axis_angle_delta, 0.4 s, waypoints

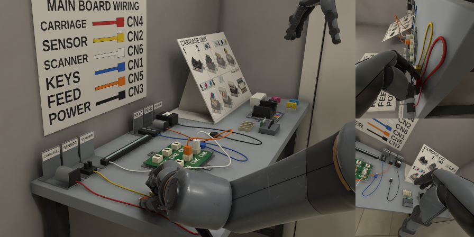R 505 12 310, 0 0 -100, 100 0 0, 96, tips 17 -13 122, 29 106 124, 6 107 125, -18 107 121. L 535 470 18, 75 21 -63, -44 87 -24, 0, tips 13 -36 123, 25 -60 125, 6 -44 72, -13 -40 63. Base. Camera 49 827 378, 72 -62 -31, -65 -76 3

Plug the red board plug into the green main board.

right position: 0.0 0.0 0.1
left position: 0.8 -0.6 3.0; rotation: -0.73 0.30 0.62 11.6; thumb: 0.7 -2.5 -1.0; index: -0.2 2.5 -1.2; middle: 0.0 0.0 -0.4; ring: 0.0 0.0 -0.4
